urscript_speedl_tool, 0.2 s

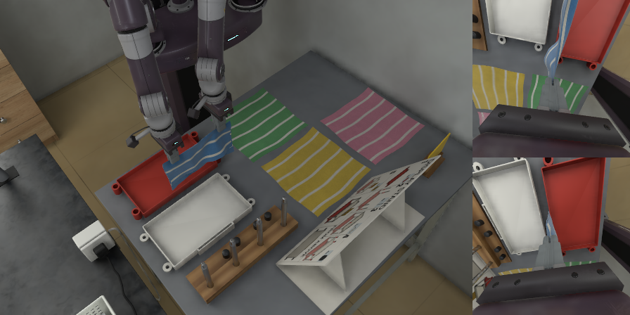R -253 942 719, 1 100 0, -64 1 77, 2. L -121 942 829, 1 100 -1, -64 1 76, 2. Base. Camera 1122, -6 80 60, 100 8 0

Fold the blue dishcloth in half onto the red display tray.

speedl(in_tool([0.157, 0.040, 0.017, 0.02, 0.01, 0.00]), a=5) # right
rq_move(255) # right
speedl(in_tool([0.154, 0.039, 0.020, 0.00, 0.00, 0.00]), a=5) # left
rq_move(255) # left
set_base([0.000, 0.000, 0.00])
